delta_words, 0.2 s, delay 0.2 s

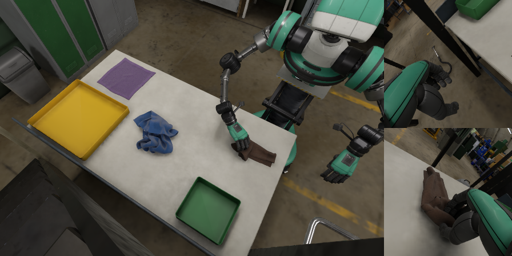R 269 1021 502, 16 96 -22, 57 -27 -77, 24, tips 16 32 122, 21 70 124, 4 71 124, -13 70 122, -27 72 109. L 589 894 312, 0 100 2, 62 -2 78, 41, tips 15 -19 124, 21 -75 125, 4 -74 125, -13 -75 122, -28 -77 109. Base. Camera 1044, 1 86 50, 100 -1 0

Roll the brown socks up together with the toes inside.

R right 5 down 3 near 5 tipaway 0 close 14t500507498i500492499m500495500r500496500l500495500 L right 0 close 1t500500500i500500500m500500500r500500500l500500500 B500500500
